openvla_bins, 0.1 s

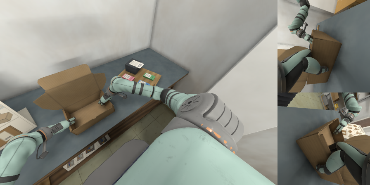R -225 63 640, -25 30 92, -78 49 -38, 28, tips 12 20 103, 18 60 104, 4 59 104. L -405 181 543, -28 12 95, -78 55 -30, 7, tips 11 -38 104, 17 -56 105, 4 -59 104. Base. Camera 591, 6 -62 -79

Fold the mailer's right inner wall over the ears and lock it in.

128 128 128 133 129 130 27 128 130 128 128 127 128 128 127 128 128 128 128 128 128 128 0 128 128 128 128 128 128 128 128 128 128 128 128
